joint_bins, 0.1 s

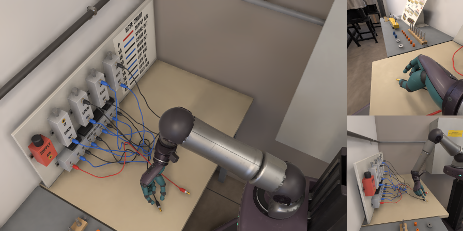R joints 1 65 -26 101 -96 -75 69, 446 20 52, -39 48 -79, 77 63 0, 12, tips 15 28 124, 15 66 125, 6 43 74, -10 40 66, -21 39 60. Torso joints 790. Base. Camera 245 507 1280, 16 -57 -80, -96 -27 0

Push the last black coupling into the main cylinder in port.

129 132 130 126 130 129 126 31 128 128 128 128 128 128 128 128 128 128 128 128 128 128 128 128 128 128 128
